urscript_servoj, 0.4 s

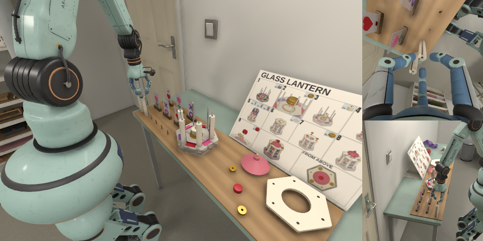R joints -37 22 126 -9 27 -134, 294 236 143, 0 0 -100, -100 1 0, 35, tips 0 -25 147, 22 13 147, -22 12 147. Torso joints 285. Base. Camera 28 -536 513, 44 69 -58, 81 -58 -7
servoj([-0.6470, 0.3794, 2.1977, -0.1656, 0.4700, -2.3438])
rq_move(193)
set_thumb([0.000, -0.025, 0.147])
set_index([0.022, 0.013, 0.147])
set_middle([-0.022, 0.012, 0.147])
set_torso([0.285])
set_base([0.000, 0.000, 0.0000])

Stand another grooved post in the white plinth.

servoj([-0.6432, 0.3890, 2.1980, -0.1617, 0.4567, -2.3478])
rq_move(192)
set_middle([-0.022, 0.013, 0.147])
